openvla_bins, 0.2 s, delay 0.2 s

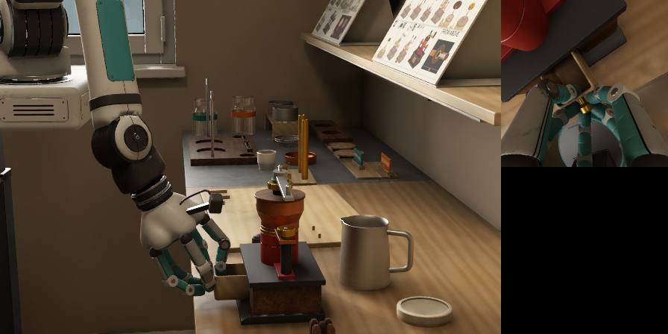R -68 176 1257, 48 84 25, -87 49 2, 18, tips 0 -21 146, 15 -2 143, 9 13 144, -8 12 142, -14 -3 143. Base. Camera 488, -1 -97 -22

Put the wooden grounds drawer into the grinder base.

129 128 128 128 128 128 5 128 128 128 128 128 128 128 128 128 128 128 128 128 128 128 128 128 128
